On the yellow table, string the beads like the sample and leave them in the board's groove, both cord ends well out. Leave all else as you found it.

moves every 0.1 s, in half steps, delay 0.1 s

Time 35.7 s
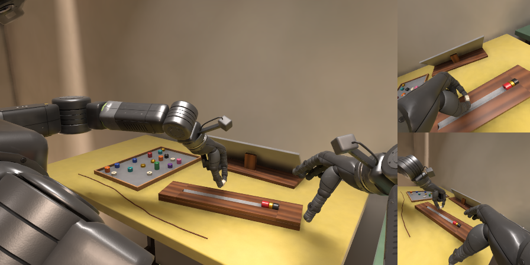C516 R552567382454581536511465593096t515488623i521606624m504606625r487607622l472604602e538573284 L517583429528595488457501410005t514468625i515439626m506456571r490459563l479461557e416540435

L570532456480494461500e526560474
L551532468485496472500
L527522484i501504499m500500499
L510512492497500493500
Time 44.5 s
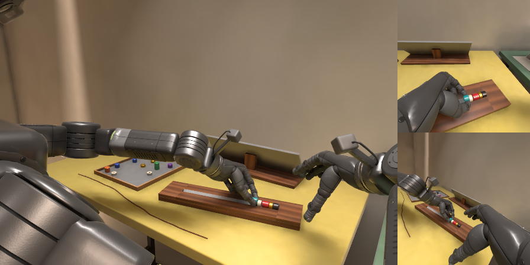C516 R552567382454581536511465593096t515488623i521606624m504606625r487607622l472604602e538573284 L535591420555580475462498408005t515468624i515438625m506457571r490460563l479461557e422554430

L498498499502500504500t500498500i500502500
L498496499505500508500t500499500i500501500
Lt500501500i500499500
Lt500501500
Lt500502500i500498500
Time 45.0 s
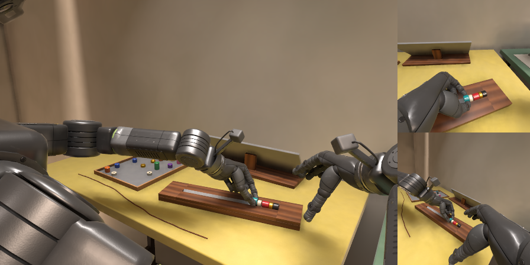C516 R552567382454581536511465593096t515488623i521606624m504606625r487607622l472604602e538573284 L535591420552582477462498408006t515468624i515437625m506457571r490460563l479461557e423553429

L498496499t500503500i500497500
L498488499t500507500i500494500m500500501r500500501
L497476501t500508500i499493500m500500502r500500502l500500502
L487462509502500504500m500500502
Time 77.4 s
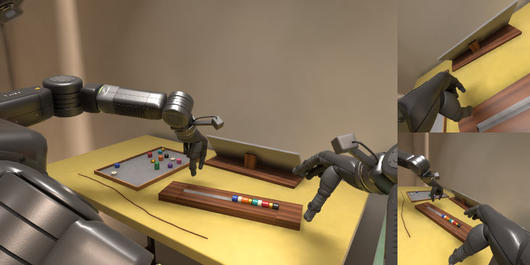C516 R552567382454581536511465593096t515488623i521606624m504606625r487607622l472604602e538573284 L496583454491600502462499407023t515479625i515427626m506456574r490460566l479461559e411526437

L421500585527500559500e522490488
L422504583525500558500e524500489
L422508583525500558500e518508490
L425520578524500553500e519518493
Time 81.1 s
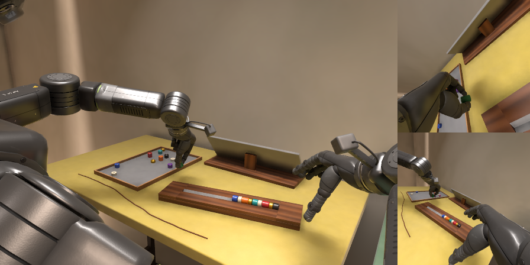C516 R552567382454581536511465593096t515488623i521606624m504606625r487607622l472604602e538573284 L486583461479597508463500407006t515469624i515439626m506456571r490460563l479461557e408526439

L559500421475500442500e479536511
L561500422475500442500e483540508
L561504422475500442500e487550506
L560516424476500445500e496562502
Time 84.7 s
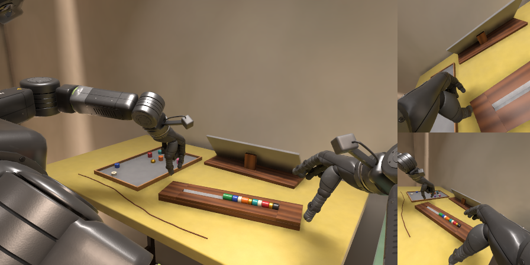C516 R552567382454581536511465593096t515488623i521606624m504606625r487607622l472604602e538573284 L479583454496600503459501409022t515479624i515428626m507456574r490460566l479461559e393528444

L392500578525502551500e471472501
L390500577525504551500e471478501
L390500577525504551500e471486501
L388506576525502551500e473494502
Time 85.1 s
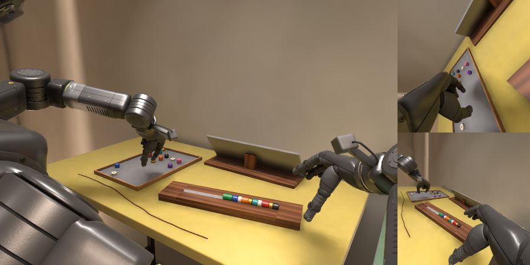C516 R552567382454581536511465593096t515488623i521606624m504606625r487607622l472604602e538573284 L456583471463591519457501410022t515479624i515428626m507456574r490460566l479461559e386523444

L391508576523502550500e476496501
L400520569521502546500e477506502
L414526562519502538500e485510502
L436534542515502528500
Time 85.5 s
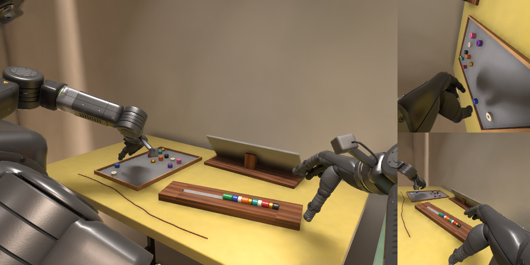C516 R552567382454581536511465593096t515488623i521606624m504606625r487607622l472604602e538573284 L435585486436570532455500411022t515479624i515428626m507456574r490460566l479461559e380522444

L460532527510502518500
L481522512
L492510505
L497504501500500500500
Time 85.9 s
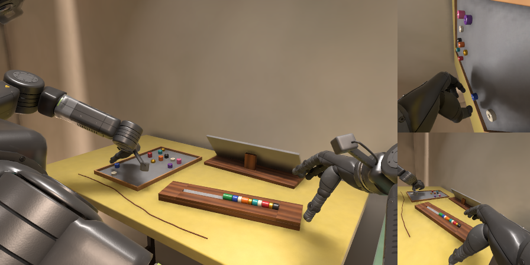C516 R552567382454581536511465593096t515488623i521606624m504606625r487607622l472604602e538573284 L427590491429561536454500411022t515479624i515428626m507456574r490460566l479461559e379525445

L498500499
hold
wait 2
L499512497t500498501i500504500
L499526497t500496501i500506500
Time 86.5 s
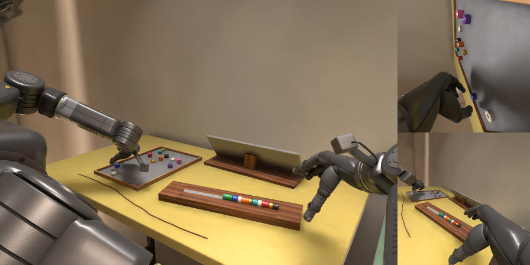C516 R552567382454581536511465593096t515488623i521606624m504606625r487607622l472604602e538573284 L427591491429560536454500411022t515479624i515428626m507456574r490460566l479461559e379525445

L498528499t500495500i500506500
L498520499t499494500i500507500
L498510499t500494500i501506500
Lt500495500i501507500
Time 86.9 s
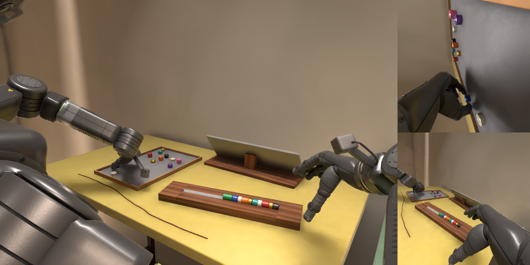C516 R552567382454581536511465593096t515488623i521606624m504606625r487607622l472604602e538573284 L427596491429560536454500411013t515474625i515435626m507456574r490460566l479461559e380528445

Lt501495500i501507500
Lt500494500i501507500
Lt500498499i500505498
L496498500t500497499i501506498m500500498r500500499l500500499
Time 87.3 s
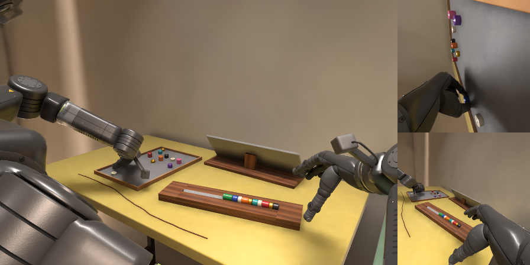C516 R552567382454581536511465593096t515488623i521606624m504606625r487607622l472604602e538573284 L427596491429560536454500411006t515469625i515440627m507456574r490460566l479461559e380529445

L496482500i501505498r500500498
L498462499i501504499m500500497l500500498
L510440492499500494500t501496499r500499498e498466496
L523434482494498487500
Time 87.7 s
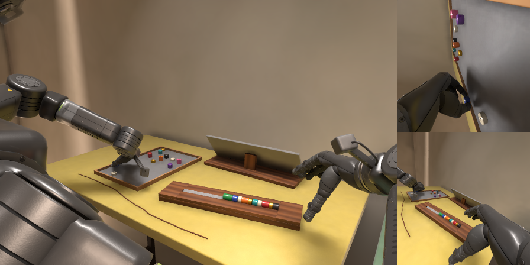C516 R552567382454581536511465593096t515488623i521606624m504606625r487607622l472604602e538573284 L427593491429560536455500411006t515470625i516441626m507456572r490460564l479461558e379527445

L547444463489498476500
L567466445482498465500
L588482432478498453500e517498499
L599490425475496446500e522502499
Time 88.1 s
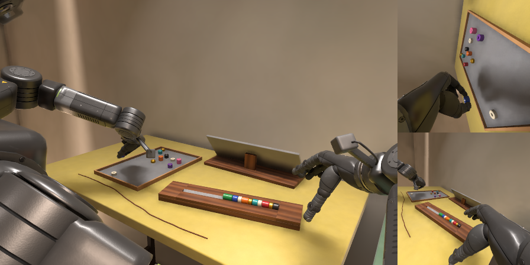C516 R552567382454581536511465593096t515488623i521606624m504606625r487607622l472604602e538573284 L436584484439573531455500411006t515470625i516441626m507456571r490459563l479461557e379522444

L605492419474496444500e523510500
L605494419472498442500e521516501
L603494418472498442500e521520501
L602496420472496442500e521526501
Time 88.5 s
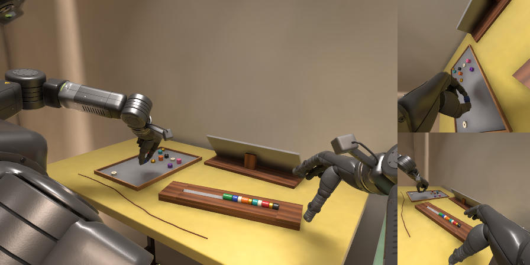C516 R552567382454581536511465593096t515488623i521606624m504606625r487607622l472604602e538573284 L458583468470594515457501409006t515470625i516441626m507456571r490459563l479461557e383523444

L603498418472496442500e525534502
L604498421472498442500e526536500
L605500419472498442500e529544499
L603504418472496442500e533552497
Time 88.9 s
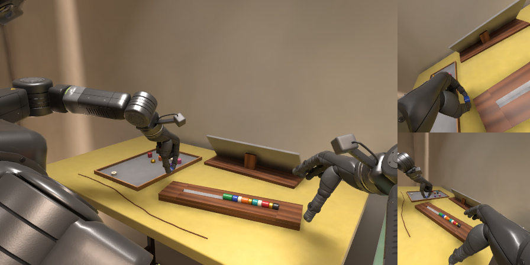C516 R552567382454581536511465593096t515488623i521606624m504606625r487607622l472604602e538573284 L481583452508600496460500408006t515470625i516441626m507456571r490459563l479461557e388529444

L599518421475496446500e536562495
L595526428477498450500e540568489
L576532444482498461500e536566487
L556532460488498471500e529556488
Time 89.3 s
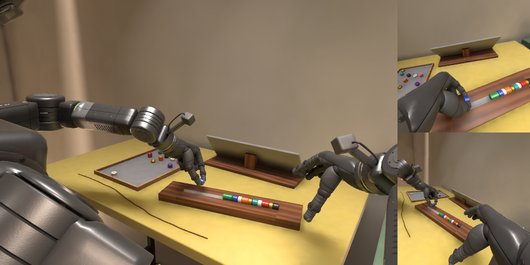C516 R552567382454581536511465593096t515488623i521606624m504606625r487607622l472604602e538573284 L503586435543588480461498408006t515470625i516441626m507456571r490459563l479461557e395540443

L530524479493498484500
L513512491498500492500
L504504498
L507504497
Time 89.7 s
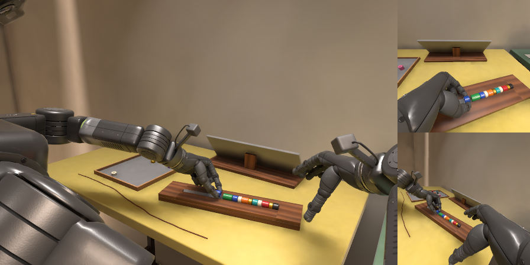C516 R552567382454581536511465593096t515488623i521606624m504606625r487607622l472604602e538573284 L512590430555580475462498408006t515470625i516441626m507456571r490459563l479461557e400548441

L508502495
L505500496
hold
hold
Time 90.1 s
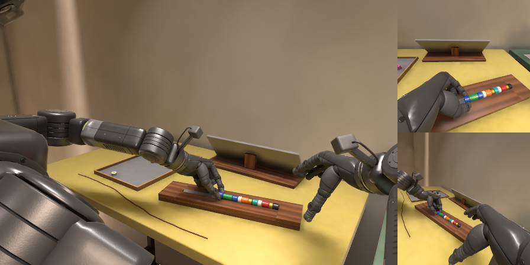C516 R552567382454581536511465593096t515488623i521606624m504606625r487607622l472604602e538573284 L513591429555580475462498408006t515470625i516441626m507456571r490459563l479461557e401549441

hold
hold
L499496502
L500496504
hold
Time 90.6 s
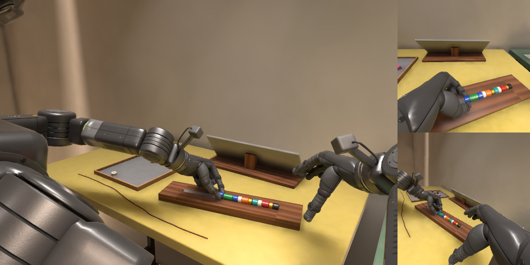C516 R552567382454581536511465593096t515488623i521606624m504606625r487607622l472604602e538573284 L513591429555580476462498408006t515470625i516441626m507456571r490459563l479461557e401549441

hold
hold
L498498499502500504500t501498499i500502499
L498498499503500507500t500499500i500501500
L498496499503500507500t500501500i500499500
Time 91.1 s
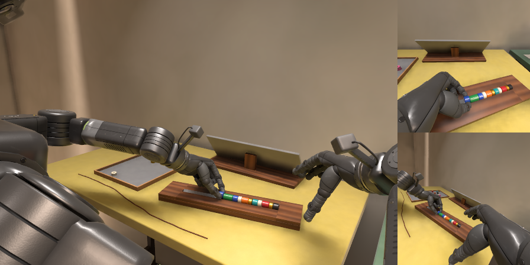C516 R552567382454581536511465593096t515488623i521606624m504606625r487607622l472604602e538573284 L513591429555580476462498408007t515470625i516441626m507456571r490459563l479461557e402549441

Lt500502500i500498500
Lt500502500i500498500
Lt500503500i500497500
L498488499t500507500i499491500m500500501r500500501l500500501
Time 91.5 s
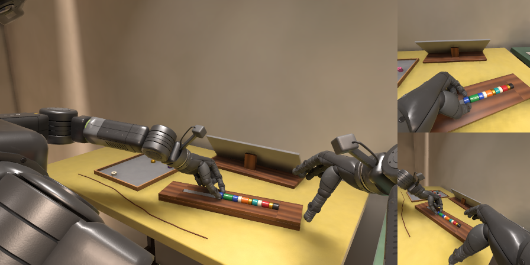C516 R552567382454581536511465593096t515488623i521606624m504606625r487607622l472604602e538573284 L513591429552582477462498408010t515472625i516439626m507456571r490459563l479461557e403547441

L497476501t500508500i499489500m500500502r500500502l500500502
L493462507502502504500t500504499i499492499
L487458520508504510500m500500502r500500502
L479464541513506520500r500501501l500500501e500450504
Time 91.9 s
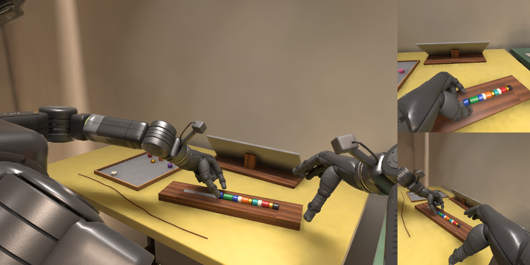C516 R552567382454581536511465593096t515488623i521606624m504606625r487607622l472604602e538573284 L513588430551583477462498408022t515479625i515429626m507456573r490459565l479461559e402545441

L471478562520508529500e501446503
L463488578526510538500
L458492589532512544500
L456494593533512545500
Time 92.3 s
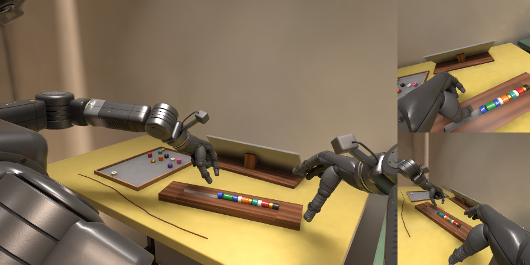C516 R552567382454581536511465593096t515488623i521606624m504606625r487607622l472604602e538573284 L508583441534593486457502410022t515479624i515428625m507456574r490460566l478461560e402536442

L456496593533512545500
L456496593533512545500e517468492
L456498593532514546500e521470489
L457496591532514546500
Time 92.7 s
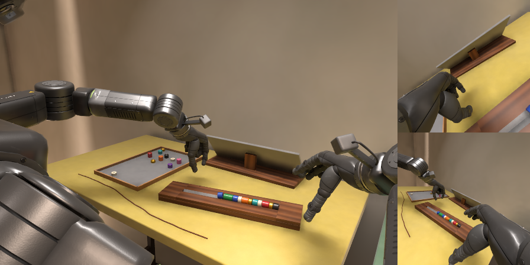C516 R552567382454581536511465593096t515488623i521606624m504606625r487607622l472604602e538573284 L498583461504600506448507415022t515479624i515428625m507456574r490460566l478461560e403529441

L455500590533512545500
L454502592533512545500
L453502593533514545500
L453504593534514547500e525500490
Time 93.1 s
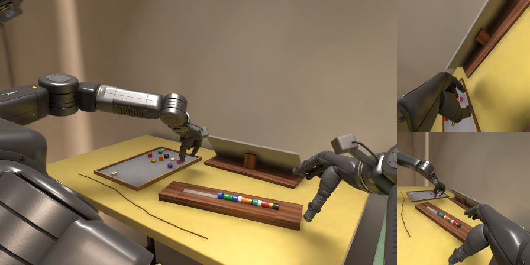C516 R552567382454581536511465593096t515488623i521606624m504606625r487607622l472604602e538573284 L490583477478594526439507421022t515479624i515428625m507456574r490460566l478461560e407526439

L455508590533514545500
L460516583531512541500
L463526571525510535500
L471534550519508526500
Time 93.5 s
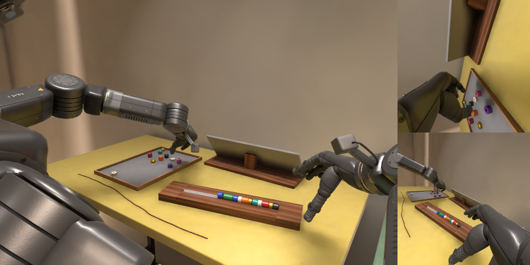C516 R552567382454581536511465593096t515488623i521606624m504606625r487607622l472604602e538573284 L479584499452572550430503429022t515479624i515428625m507456574r490460566l478461560e411527438

L481532533512504515500
L490522515507502507500
L495510504
hold
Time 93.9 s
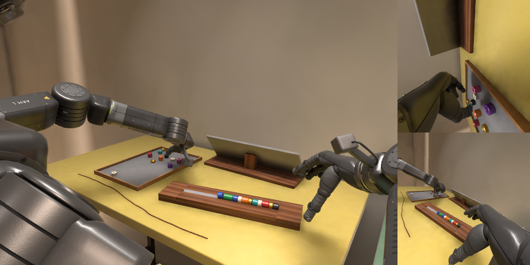C516 R552567382454581536511465593096t515488623i521606624m504606625r487607622l472604602e538573284 L475590507445560558427500431022t515479624i515428625m507456574r490460566l478461560e413533437

hold
hold
L497516501t500496500i500504500
L496530500
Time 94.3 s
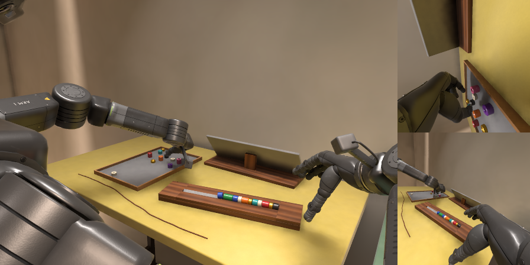C516 R552567382454581536511465593096t515488623i521606624m504606625r487607622l472604602e538573284 L475591507445560559427500432022t515479624i515428625m507456574r490460566l478461560e414533437

L497532498i500504500
L498520499t500497500i500504500
L498508499i500504500
Lt500497500i500504500
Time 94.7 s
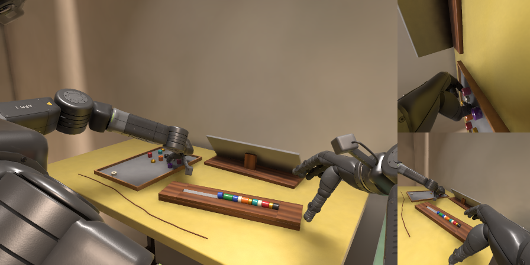C516 R552567382454581536511465593096t515488623i521606624m504606625r487607622l472604602e538573284 L475596507445560558427500431015t515474624i515433625m507456574r490460566l478461560e414537436

Lt500497500i500504500
Lt500497500i500504500
Lt501497500i501505500
L497498501t501497500i501506500
